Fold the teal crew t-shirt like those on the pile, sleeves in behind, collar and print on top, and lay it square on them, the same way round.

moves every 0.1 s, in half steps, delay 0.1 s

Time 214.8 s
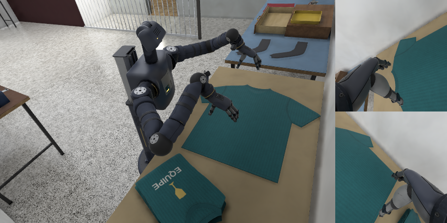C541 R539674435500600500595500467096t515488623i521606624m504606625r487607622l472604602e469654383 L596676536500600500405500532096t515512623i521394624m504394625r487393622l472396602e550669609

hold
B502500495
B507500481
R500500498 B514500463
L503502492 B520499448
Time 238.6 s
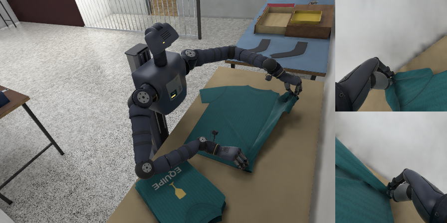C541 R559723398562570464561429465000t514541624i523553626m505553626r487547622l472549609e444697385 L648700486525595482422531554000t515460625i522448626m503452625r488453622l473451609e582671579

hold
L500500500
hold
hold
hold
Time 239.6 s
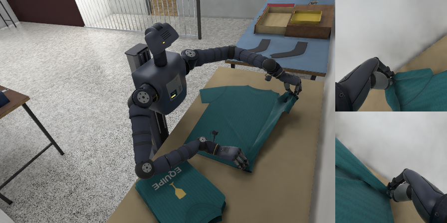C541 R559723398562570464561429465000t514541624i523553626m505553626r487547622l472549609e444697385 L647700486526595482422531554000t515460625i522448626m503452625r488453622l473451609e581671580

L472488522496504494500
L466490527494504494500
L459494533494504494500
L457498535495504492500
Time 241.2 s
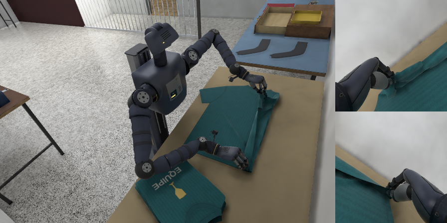C541 R559723398562570464561429465000t514541624i523553626m505553626r487547622l472549609e444697385 L612710511540584464438554556000t515460625i522448626m503452625r488453622l473451609e556653613

L460534523496510496500
L462534523498510498500
L464532519498510500500
L467528518498510500500
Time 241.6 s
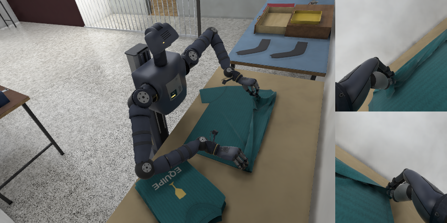C541 R559723398562570464561429465000t514541624i523553626m505553626r487547622l472549609e444697385 L604718516540582459443557559000t515460625i522448626m503452625r488453622l473451609e553650615

L473524514500510500500e489500507
L479518510502508500500
L485512507
L490510505500504500500
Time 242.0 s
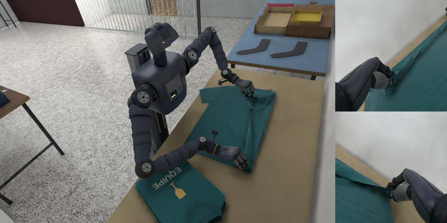C541 R559723398562570464561429465000t514541624i523553626m505553626r487547622l472549609e444697385 L598722519537582457447557563000t515460625i522448626m503452625r488453622l473451609e551649617

hold
L498502502
hold
hold
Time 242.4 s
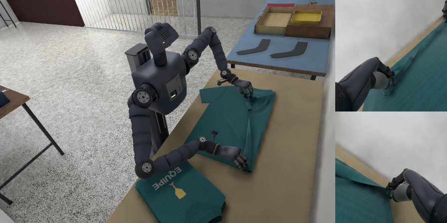C541 R559723398562570464561429465000t514541624i523553626m505553626r487547622l472549609e444697385 L597723519537582456448557563000t515460625i522448626m503452625r488453622l473451609e551649617

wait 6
Rt506536480i496477489m500490494r500503500l499503501 Lt505461478i496523489m502508495r499497500l499497501
Rt503513493i498497498m500503497r499511501l498511501 Lt502485492i498504497m501493499r499489501l497487502
Rt501486500i499515500m500516499r499520500l499523501 Lt500512499i499484500m500481501r499480501l498480501
Rt501477501i499519500m500520500r500520500l501522500 Lt499522499i499480499m500479500r500479500l500479500
Rt502474501i499521499m500518500l501514499 Lt500527500i499478498m500482499r501486499l502487499
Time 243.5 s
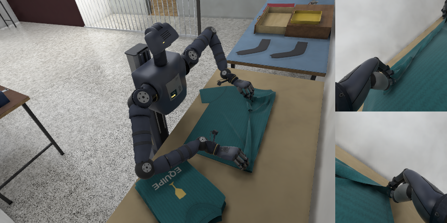C541 R559723398562570464561429465000t514542623i522555627m504556625r487554623l471556610e444697385 L597723519537582456448557563000t516458624i522445627m504448625r487446622l471443611e550649617

Rt500485501i499512499m500509500r501510499l502508499 Lt500516501i500488499m500489500r501490499l501493499
Rt500496500i500504499l501504499 Lt500504501i500497500l501495499
Rt500501500i500499500 Lm500498501
Lt500498500
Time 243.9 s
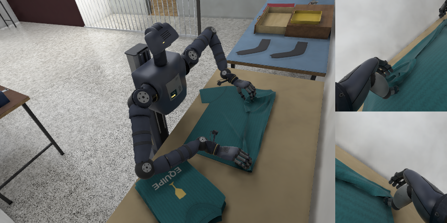C541 R559723398562570464560429465043t515518624i521576625m504575625r488574622l472576610e444697385 L597723519537582456448557563043t515483624i521424625m504426625r487426622l472425610e550649617

Rt500501500i500499500
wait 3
L498498500
R498498502 L498498502
R494498504 L496498504
R494498504 L494498504
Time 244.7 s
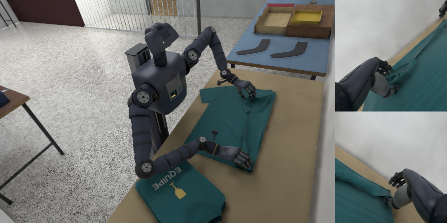C541 R559723398562570464561429465040t515519624i521574626m504575625r488575621l472577609e443697385 L597723519537582456448557563040t515481624i521426625m504425625r487425622l472423609e550649617

R494496504 L494496502
L494498502
R496498502 L496498504
R496498502 L496498504
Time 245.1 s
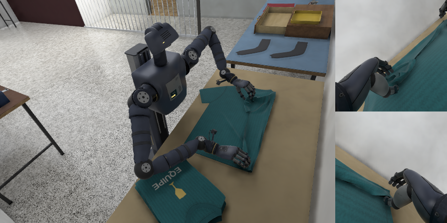C541 R558722399562570464560428465040t515519624i521574626m504575625r488575621l472577609e443697385 L596723520537582456448557563040t515481624i521426625m504425625r487425622l472423609e549648617

R496498502 L496498502
hold
hold
Rt500499500i500501500r500501500l500501500 Lt500501500i500499500r500499500
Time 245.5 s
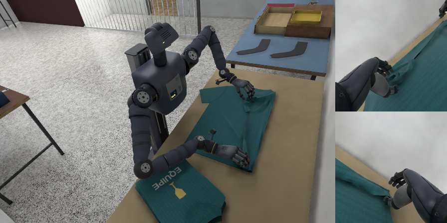C541 R557722399562570464561429465040t515519624i521574626m504575625r488575621l472577609e442697385 L595722520537582456448557563040t515481624i521426625m504425625r487425622l472423609e549647618

R498498502500500502500t500492500i500508500m500507500r500508500l500508500 L500496500502498502500t500508500i500492500m500492500r500492500l501494500
R494496504502500506500 L498494500504496504500
R492492505507500511500m500506500 L496490498508494507500l500494500
R491488507509500515500 L494486496511494509500
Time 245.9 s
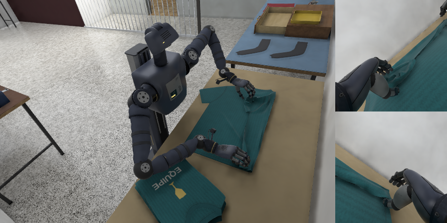C541 R556722400560572465563431464053t515513624i521581626m504581625r488582621l472584609e442696384 L595722521536584458445555563054t515487624i521419625m504418626r487418622l473418609e549647618

R496486506513500519500e515470485 L494484494515492513500
R500486504514500525500 L495486490517490515500
R506484502516500527500 L499488486519490517500
R510484505516500529500 L503490484519488519500
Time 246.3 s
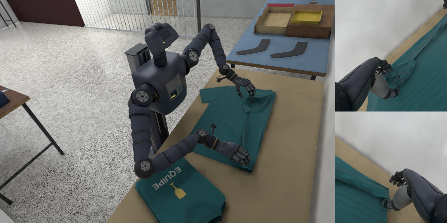C541 R555719401548584473572445458056t515511624i521582626m504582625r488583621l472585609e445691382 L594719519530591470436542565056t515488624i521418625m504417626r487417622l472416609e549644617

R514486503516500529500 L505492480518488521500
R516488503516500529500 L507494481518490521500
R516492501518500529500 L507496481518490521500
R516496503518500529500 L508498479518488521500
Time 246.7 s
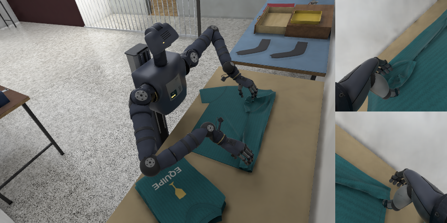C541 R557717403528594484582467453056t515511624i521582626m504582625r488583621l472585609e453685380 L595717516517597485426522564056t515488624i521418625m504417626r487417622l472416609e555647614

R516500503518500529500 L508500479518488521500
R516502501518500531500e546474503 L509502481516490523500
R516506499518500531500e548476508 L507506483516490523500
R516510499516500529500e543482509 L507510483516490523500
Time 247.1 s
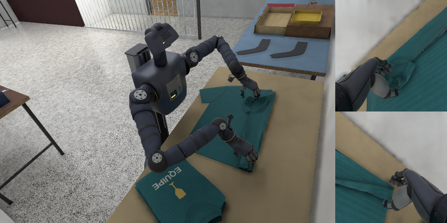C541 R560718403506600497586493450056t515511624i521582625m504582625r488583621l472585609e462680380 L596718512501600499419501559056t515488624i521418625m504417626r487417622l472416609e562662608

R514512501514500525500 L507514483514490521500
R512516501512500521500 L505518486513490517500
R508520501511500517500 L503522490509492513500
R504524500507500513500 L502524494505494508500
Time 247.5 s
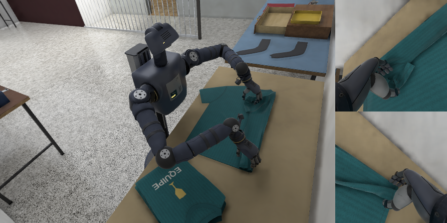C541 R562721404488599507586514450056t515511624i521582625m504582625r488583621l472585609e471677383 L596721509486599509416483552056t515488624i521418625m504417626r487417622l472416609e569674599

R502522500503500508500 L500520498504496504500
R502516500502500504500 L500514498502498502500
R500508500
L500502500
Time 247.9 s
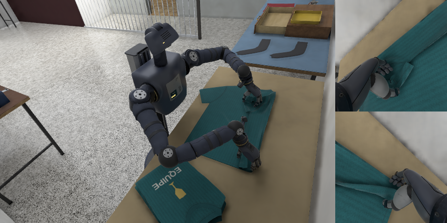C541 R563725404482598510585521451056t515511624i521582625m504582625r488583621l472585609e474678384 L597725508482598510416479549056t515488624i521418625m504417626r487417622l472416609e570678595

R500500498
hold
R500500500
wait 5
B499500500
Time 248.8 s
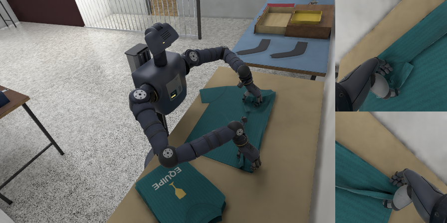C541 R563725404482598510585520451056t515511624i521582625m504582625r488583621l472585609e473679384 L597725508482598510416479549056t515488624i521418625m504417626r487417622l472416609e570678595

B498500500
B497500500
B496500500
B494500501
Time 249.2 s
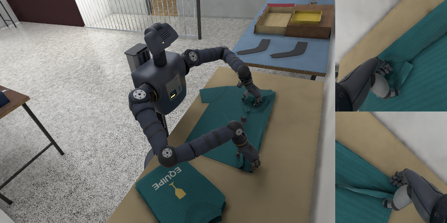C541 R562725404482598510585520451056t515511624i521582626m504582625r488583621l472585609e473678385 L596725509482598510416479549056t515488624i521418625m504417626r487417622l472416609e570678596

B493500501
B492500501
B492500500
B491500500
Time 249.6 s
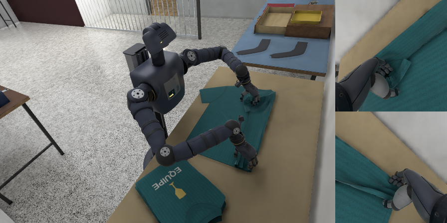C541 R559725406482598510585520451056t515511624i521582626m504582625r488583621l472585609e470678387 L593725511482598510416479549056t515488624i521418625m504417626r487417622l472416609e568678598

B490500500
B490500501
B490500501
B489500500
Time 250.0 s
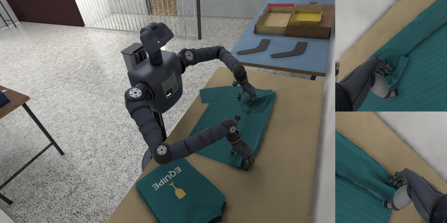C541 R556725409482598510585520451056t515511624i521582625m504582625r488583621l472585609e467678389 L590725513482598510416479549056t515488624i521418625m504417626r487417622l472416609e564678600

B489500500
B490500500
B490500500
B490500500
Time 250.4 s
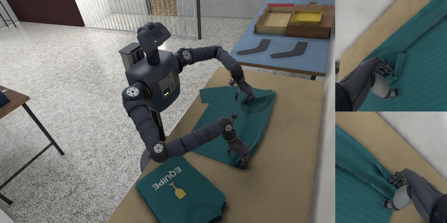C541 R552725411482598510585520451056t515511624i521582625m504582625r488583621l472585609e464678392 L586725516482598510416479549056t515488624i521418625m504417626r487417622l472416609e561678603

B491500500
B492500500
B492500500
B493500500
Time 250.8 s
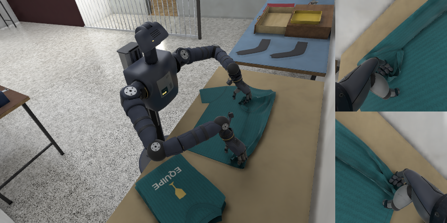C541 R550725413482598510585520451056t515511624i521582626m504582625r488583621l472585609e460678394 L584725518482598510416479549056t515488624i521418625m504417626r487417622l472416609e557678605

B494500500
B496500500
B497500499
hold
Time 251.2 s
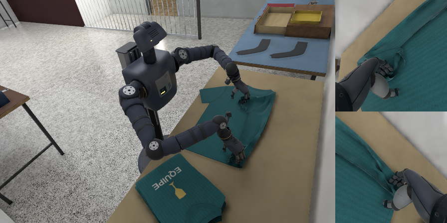C541 R547725415482598510585520451056t515511624i521582626m504582625r488583621l472585609e459678396 L581725520482598510415479549056t515488624i521418625m504417626r487417622l472416609e555678607

B498500499
B492500500
B482500500
B478500501
